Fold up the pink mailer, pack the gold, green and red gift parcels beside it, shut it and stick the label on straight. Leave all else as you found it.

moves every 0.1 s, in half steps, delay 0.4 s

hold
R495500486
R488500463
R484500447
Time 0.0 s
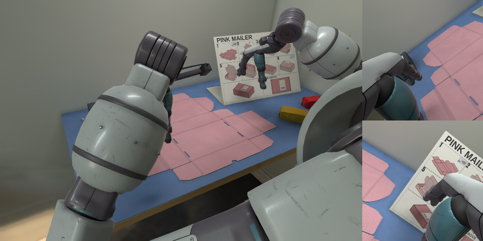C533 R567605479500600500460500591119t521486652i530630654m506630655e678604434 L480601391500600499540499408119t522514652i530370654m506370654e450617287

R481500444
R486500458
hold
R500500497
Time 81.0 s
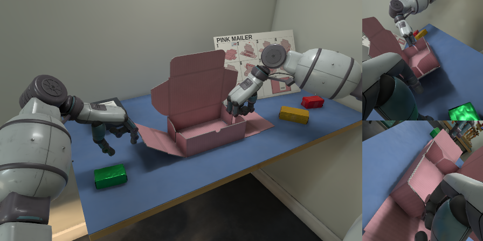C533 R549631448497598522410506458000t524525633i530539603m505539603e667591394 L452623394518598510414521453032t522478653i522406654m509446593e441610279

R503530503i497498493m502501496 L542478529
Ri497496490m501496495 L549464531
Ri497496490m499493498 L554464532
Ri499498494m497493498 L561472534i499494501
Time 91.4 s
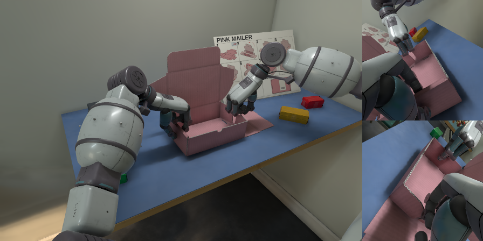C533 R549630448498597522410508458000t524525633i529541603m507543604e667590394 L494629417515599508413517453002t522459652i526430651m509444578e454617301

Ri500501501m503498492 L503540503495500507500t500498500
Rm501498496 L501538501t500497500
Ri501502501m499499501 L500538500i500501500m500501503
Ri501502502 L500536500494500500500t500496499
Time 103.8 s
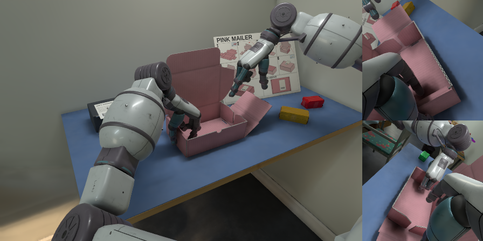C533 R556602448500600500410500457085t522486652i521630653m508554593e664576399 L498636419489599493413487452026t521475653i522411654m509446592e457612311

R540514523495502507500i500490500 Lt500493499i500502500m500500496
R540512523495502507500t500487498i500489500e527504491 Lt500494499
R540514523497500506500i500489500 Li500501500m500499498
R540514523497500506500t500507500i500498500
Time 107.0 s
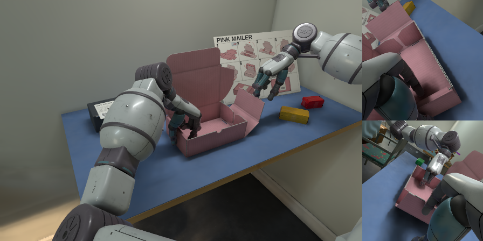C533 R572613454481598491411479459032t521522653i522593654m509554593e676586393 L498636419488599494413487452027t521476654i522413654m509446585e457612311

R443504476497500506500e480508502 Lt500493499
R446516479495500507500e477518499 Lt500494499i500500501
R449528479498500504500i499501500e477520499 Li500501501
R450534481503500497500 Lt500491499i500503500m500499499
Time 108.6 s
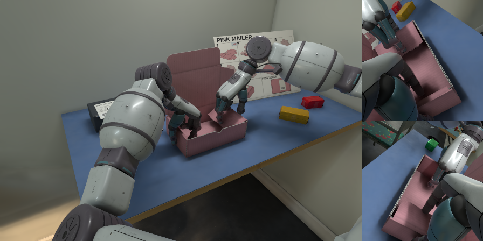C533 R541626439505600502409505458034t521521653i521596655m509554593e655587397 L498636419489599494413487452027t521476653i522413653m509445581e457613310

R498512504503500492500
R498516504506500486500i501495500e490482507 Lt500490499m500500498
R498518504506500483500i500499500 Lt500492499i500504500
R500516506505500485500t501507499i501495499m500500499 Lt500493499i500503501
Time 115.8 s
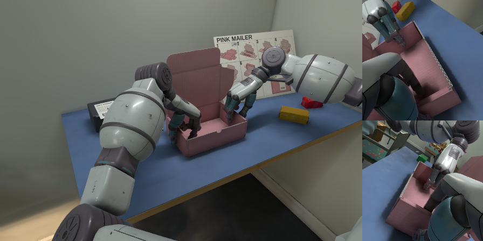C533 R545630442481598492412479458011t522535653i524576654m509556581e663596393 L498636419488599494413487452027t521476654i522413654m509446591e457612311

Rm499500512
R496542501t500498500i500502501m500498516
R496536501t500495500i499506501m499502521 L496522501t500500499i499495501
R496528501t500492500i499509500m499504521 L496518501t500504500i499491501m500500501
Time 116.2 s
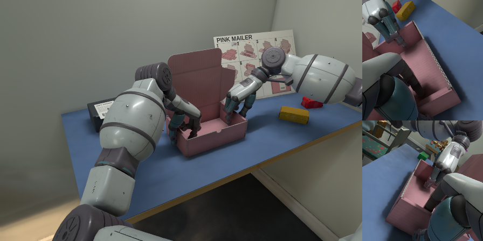C533 R545630442482598494411481458011t522535653i524579654m509555581e663596393 L498636419488599494414487451027t521476654i522412654m509446591e457612310

R494522500t500490500i498511500m499506520 L496514501t500507500i499489501m500500502
R490518498t500489500i498511500m500507517 L496506501i499488501
R490520498t500489500i499511500e490494504 L493484507i499487501
R492516497497498494500m499506513 L488458508i499488501
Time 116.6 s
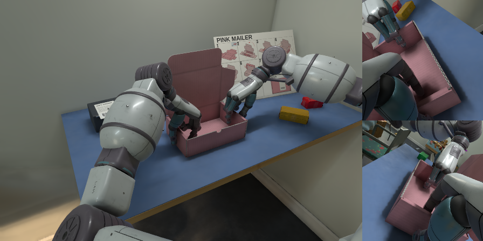C533 R545630442482598494411481459012t521533653i523582655m509551585e663596393 L498636419488599494414486451027t521476654i522412654m509446591e457612310

R499482499 L484430506501502499500i500496500
R502442496499500493500m499505508 L483416499503502494500i500501500
R504406499502502490500m500502502e502444520 L479404492505498490500i500503500
R511388498505502485500m500497493e502426523 L478398482506496486500e474468492
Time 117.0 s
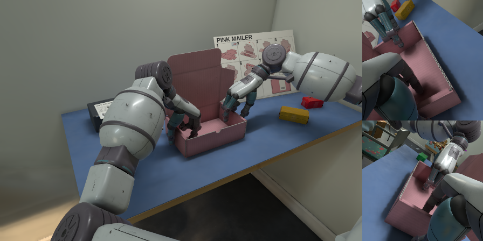C533 R545628442482598494411481459034t521521653i521596655m509554596e663595393 L497635418487599492414485452039t521483654i521402655m509446593e457611311

R521390497508506479500m501496491e506422522 L474400472508494485500
R528402499508508476500m500497492e509426516 L473408468509492486500
R521442500505506485500m500499496 L483446478505494490500
R508478500m500499497
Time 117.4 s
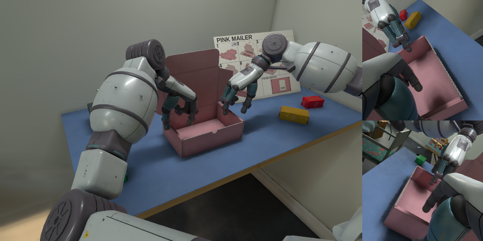C533 R545617442486599494410485459042t521517653i522599655m508559607e663588396 L494617419491599495413489452041t521483654i521399655m509446593e454605313

Rm500499497
Rm500499497 L501504504
hold
hold
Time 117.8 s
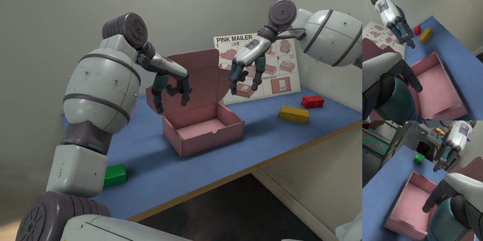C533 R551597442500600500407500463041t521517653i522599655m508555597e665574399 L489599413500600501415500447040t521484654i521400655m509446593e448600309

R500500497m500500499 L500500497
R500500497 L500500497
R500498497 L500500497
R500498497 L500500497
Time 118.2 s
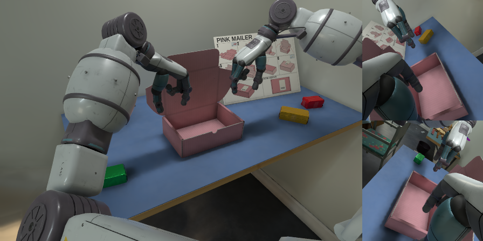C533 R551597442500600500407500463040t521517653i522599655m508554594e665574399 L489599414500600500415500447040t521484654i521400655m509446593e448600309

hold
hold
L500500500
Lt500501500i500499500
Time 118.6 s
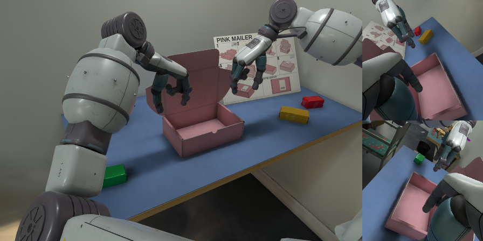C533 R551597442500600500407500463040t521517653i522599655m508554593e665574399 L489599413500600500415500447040t521484654i521400655m509446593e448600309

Lt500507501i502491501m499499514
Lt500518501i505480501m498486539
Lt501522500i506478500m497450556
Lt501522498i507481498m498435545
Lt500514497i504489498m499447520
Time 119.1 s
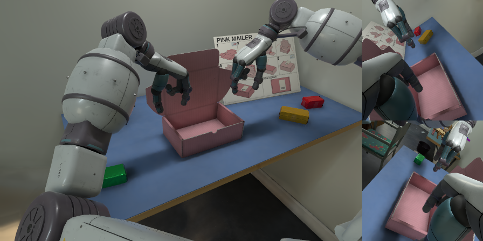C533 R551597441500600500407500463040t521517653i522599655m508554593e665574399 L489599413500600500415500447043t521485654i521398655m509446596e448600309

Lm500474502
Lm500485499
hold
hold
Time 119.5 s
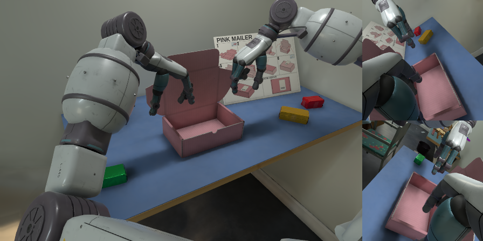C533 R551597441500600500407500463040t521517653i522599655m508554593e665574399 L489599413500600500415500447107t522510653i529374655m506392655e448600309

Rt500499500i500501500m500500501
Rt500493501i501509501m500501514
Rt500482501i504516501m498514539
Rt500477499i506525499m497550555
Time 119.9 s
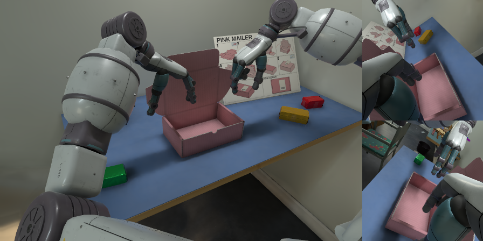C533 R551597441500600500407500463040t521517653i522599655m508554593e665574399 L489599413500600500415500447119t521514652i529370653m506371655e448600309

Rt500479498i507517499m498565545
Rt500486497i505512498m500553520
Ri502505498m501527502
Rm500515499
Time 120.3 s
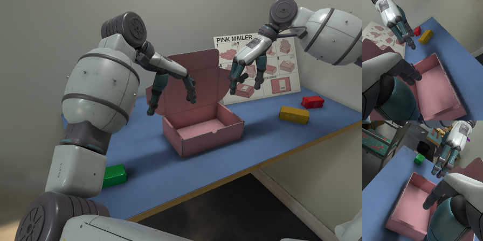C533 R551597441500600500407500463062t521504655i524612656m507560622e665574399 L489599413500600500415500447119t521514652i529370653m506370654e448600309

Rt500499500
hold
hold
hold
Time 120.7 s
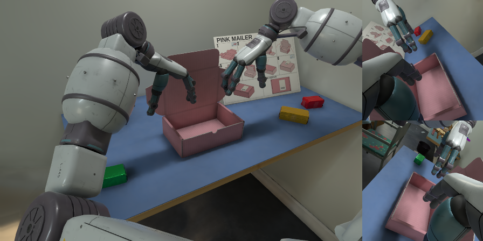C533 R551597441500600500407500463118t521487652i530627654m506623654e665574399 L489599413500600500415500447119t521514652i529370653m506370654e448600309

hold
B499500501
B494499511
B484498529
B475497546
B470497553
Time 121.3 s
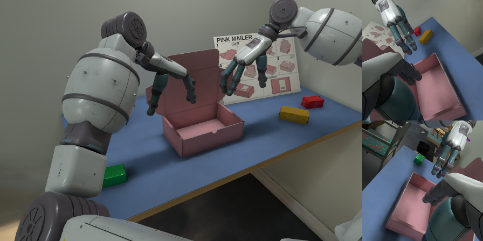C533 R551597441500600500407500463119t521486652i529624655m506630654e665574399 L489599413500600500415500447119t521514652i529370653m506370654e448600309

B472497549
B479498535
B491499515
hold
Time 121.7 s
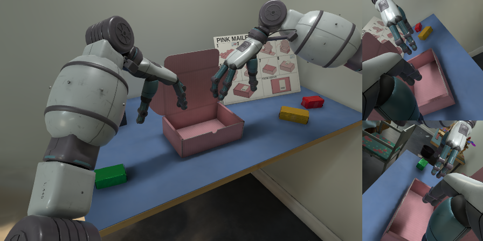C533 R539598433500600499410499456119t521486652i529624655m506630654e656574398 L480599400500600499419500441119t521514652i529370653m506370654e447600292

hold
hold
hold
hold
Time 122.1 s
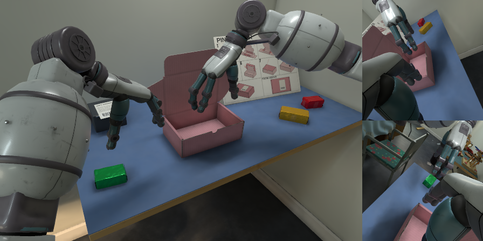C533 R524596415500600501416500446119t521486652i529624655m506630654e643574395 L468598376501600501426501433119t521514652i529370653m506370654e446601267

hold
hold
hold
hold
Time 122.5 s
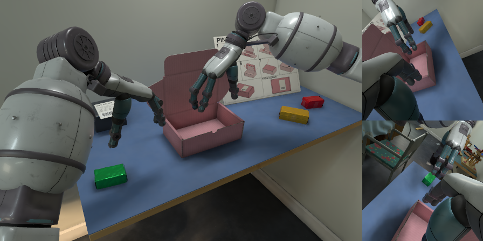C533 R524597417500600500415500447119t521486652i529624655m506630654e644574396 L468599378500600500426500433119t521514652i529370653m506370654e446600268

R520494507500516500500t500506501i500502499m500498500
R537490517500532500500t500510501i500499499m500495500
R548490524500538500500t500512501i500496499m500491500
R548494524500538500500t500511500i501495498m500490500
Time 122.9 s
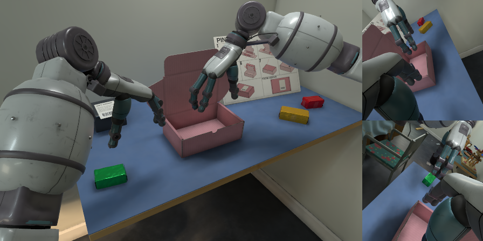C533 R524597417500600500415500447119t521486652i529624655m506630654e644574396 L468599378500600500426500433119t521514652i529370653m506370654e446600268

R547498522500538500500t500510500i501496498m500489500
R546498521500536500500t500506500i500495499m500489500
R546498521500536500500t500504500i500495500m500495500e566490489
R546498521501538501500i500494500m500495500
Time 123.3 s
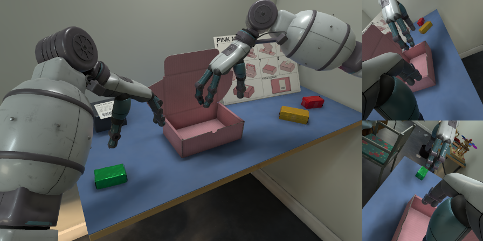C533 R530595420500600500407500463107t522496653i529620656m506625654e653574395 L468599378500600500426500433119t521514652i529370653m506370654e446600268

R547500522501538501500t500505500i500498500m500499500
R547500522500536500500t500509500i500496500m500498500
R547502522500536500500t500501500i500499500
R546502521500538500500t500497500m500498500
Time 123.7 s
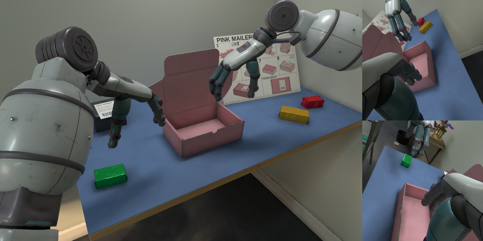C533 R540595425500600500400500490087t522505653i530613654m506612654e667573393 L468599378500600500426500433119t521514652i529370653m506370654e446601268

R546504521500538500500m500499500
R544504522500538500500
R544506522500538500500e542490484
R546506521500536500500e538490485
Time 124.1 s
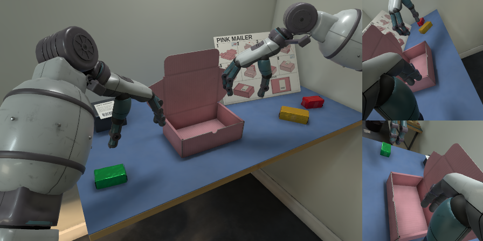C533 R550595430500600500402500518078t522512653i530609654m506610654e679572390 L468599378500600500426500433119t521514652i529370653m506370654e446601268

R546506521501536499500e533492486
R546510521501538499500e535496485
R544508522500538500500
R546510521500536500500
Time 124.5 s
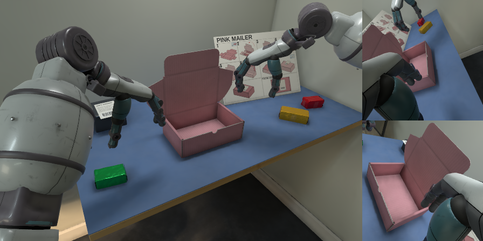C533 R561596435499600500413500549082t522507653i530609654m506610654e690570386 L468599378500600500426500433119t521514652i529370653m506370654e446600268

R546510521501536499500
R546510521501538499500
R543510520500538500500
R544512522500538500500
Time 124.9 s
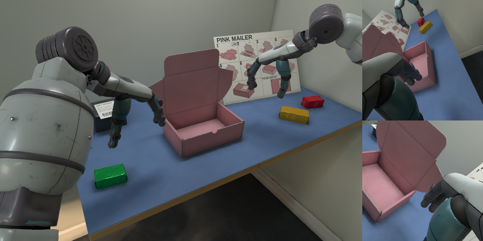C533 R570598439499600500427500569082t522507653i530609654m506610654e695569384 L468599378500600500426500433119t521514652i529370653m506370654e446600268

R546512521500538497500
R543512520500536497500e512494495
R543514520501536499500
R543514520501538499500
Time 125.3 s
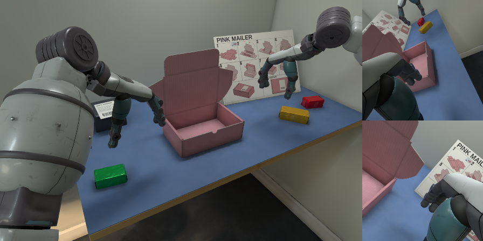C533 R579600444499600500449500586082t522507653i530609654m506610654e700569381 L468599378500600500426500433119t521514652i529370653m506370654e446600268

R544516519499538499500
R543516520499536499500
R543518520501536499500
R543518520501538499500
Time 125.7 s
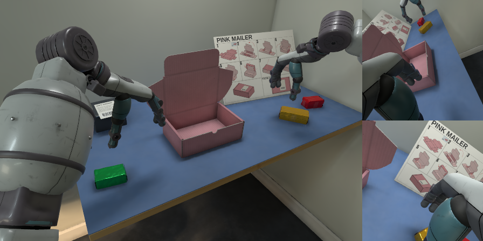C533 R589602448499600500475500597082t522507653i530609654m506610654e702569380 L468599378500600500426500433119t521514652i529370653m506370654e446601268

R543520520499538499500
R542520519499538499500e493500504
R540522520501538499500
R539520519501534499500
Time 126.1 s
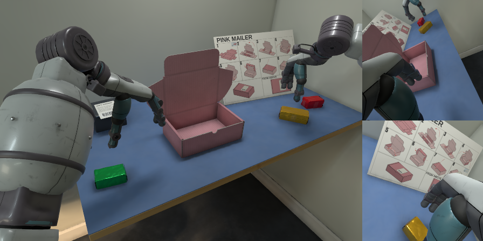C533 R598606453499600500502500600082t522507653i530609654m506610654e703570379 L468599378500600500426500433119t521514652i529370653m506370654e446601268

R522516510500520497500
R507504505501508499500
R500500500
hold
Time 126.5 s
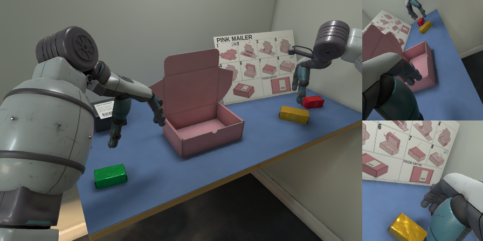C533 R607610457499600500531500595082t522507653i530609654m506610654e702571379 L468599378500600500426500433119t521514652i529370653m506370654e446600268

R499506499t500502500i500498500m500498500
R494538505497500500500t500506500i500494500m500495500
R491572511497502500500m500495500
R493582507t500505500i500494500m500495500e492524500
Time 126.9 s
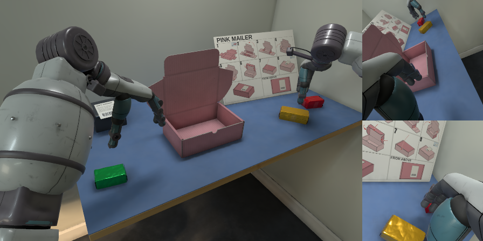C533 R610612459500600501540499592082t522507653i530609654m506610654e702572379 L468599378500600500426500433119t521514652i529370653m506370654e446600268

R497570503t500505500i500495500m500495500e499518496
R501550499i500495500m500495500e502514496
R501534499t500504500i500495500m500495500
R500518500t500504500i500495500m500495500
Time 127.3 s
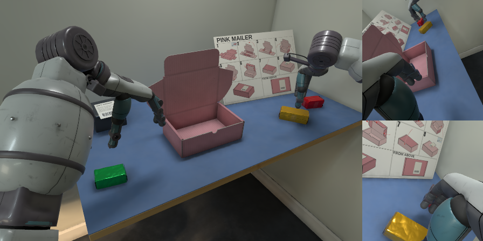C533 R609620459500600499540501592073t522512653i530604654m506605654e700575380 L468599378500600500426500433119t521514652i529370653m506370654e446600268

Rt500504500i500495500m500495500
Rt500504500i500495500m500495500
Rt500504500i500495500m500495500
Rt499504500i500499500m500495500
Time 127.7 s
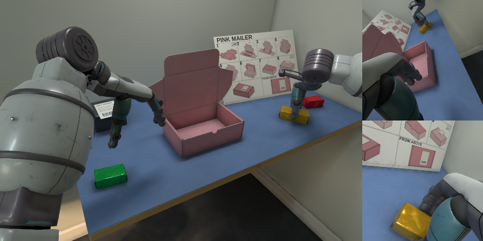C533 R609631460500600499541501591062t522516653i530598654m506600654e700578379 L468599378500600500426500433119t521514652i529370653m506370654e446601268

Rt499504500i500501500m500495500
R501500501t500501500i500499500m500499500
Rt501507499i500495499m500498499
R501500501t501512498i500491499m500497499
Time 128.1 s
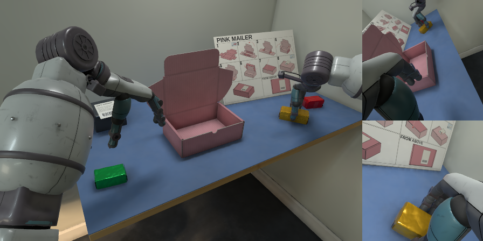C533 R609632460500600500541500591050t522521653i530592655m506592655e700579379 L468599378500600500426500433119t521514652i529370653m506370654e446601268

Rt501514498i500491499m500496499
Rt501514498i500490499m500494499
hold
Rt501514498
Rt501515498
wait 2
